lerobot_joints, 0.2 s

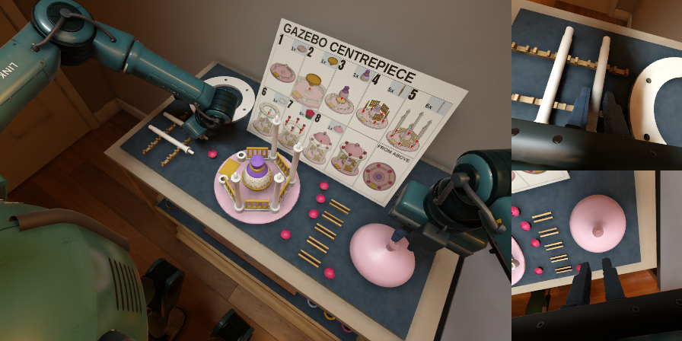R joints 112 65 -110 104 -81 87 37, 441 -335 179, 1 0 -100, 1 -100 0, 17. L joints 96 17 -129 82 -97 90 -24, 492 239 33, 0 64 -77, 100 1 0, 20. Torso joints 372. Base. Camera 168 -213 647, 43 30 -85, 57 -82 0
{"right_j1.pos": 112.1, "right_j2.pos": 65.1, "right_j3.pos": -110.3, "right_j4.pos": 104.4, "right_j5.pos": -81.4, "right_j6.pos": 87.2, "right_j7.pos": 36.9, "right_grip.pos": 16, "left_j1.pos": 95.6, "left_j2.pos": 17.3, "left_j3.pos": -128.9, "left_j4.pos": 82.4, "left_j5.pos": -96.7, "left_j6.pos": 90.1, "left_j7.pos": -24.1, "left_grip.pos": 18, "t1.pos": 372.4, "forward.pos": 0.0, "left.pos": 0.0, "turn_left.pos": 0.0}

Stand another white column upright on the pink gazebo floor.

{"right_j1.pos": 112.2, "right_j2.pos": 65.1, "right_j3.pos": -110.3, "right_j4.pos": 104.3, "right_j5.pos": -81.3, "right_j6.pos": 87.4, "right_j7.pos": 36.9, "right_grip.pos": 16, "left_j1.pos": 94.6, "left_j2.pos": 17.8, "left_j3.pos": -128.0, "left_j4.pos": 82.2, "left_j5.pos": -98.0, "left_j6.pos": 90.5, "left_j7.pos": -24.3, "left_grip.pos": 18, "t1.pos": 371.2, "forward.pos": -0.1, "left.pos": 0.0, "turn_left.pos": 0.0}
